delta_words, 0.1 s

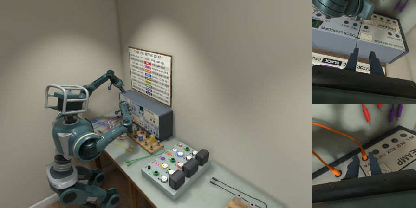R -285 899 1573, 7 84 54, -58 -40 70, 25. L -307 645 1573, 39 87 31, -64 2 77, 28. Base. Camera 1779, -1 44 90, 100 2 0

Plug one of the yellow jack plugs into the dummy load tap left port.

R left 10 up 23 near 14 tipnear 1 L right 0
